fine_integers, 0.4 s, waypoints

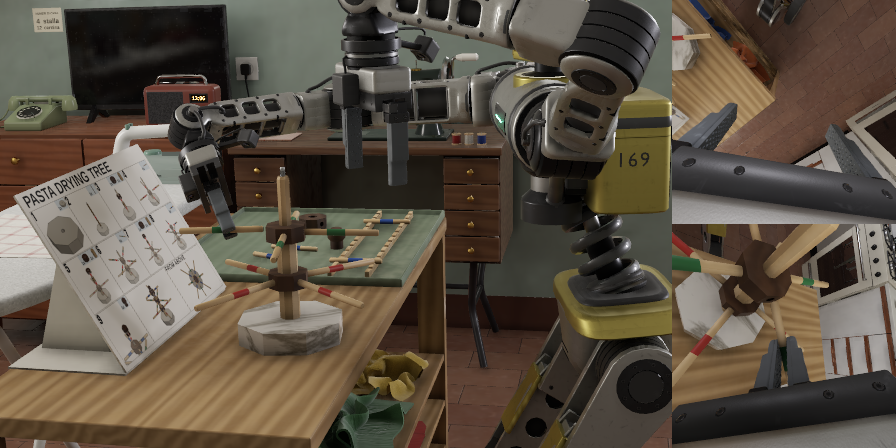R 528 -5 979, -35 67 -65, 3 70 71, 9. L 300 345 1135, 0 0 -100, -42 91 0, 110. Base. Camera 301 1658 1391, 4 -97 -24, -100 -3 -4
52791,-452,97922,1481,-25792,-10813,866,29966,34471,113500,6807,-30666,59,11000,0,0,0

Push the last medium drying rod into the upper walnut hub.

52021,-410,97466,1490,-25793,-10811,0,29962,34479,113499,6808,-30666,59,11000,-17,2,-2
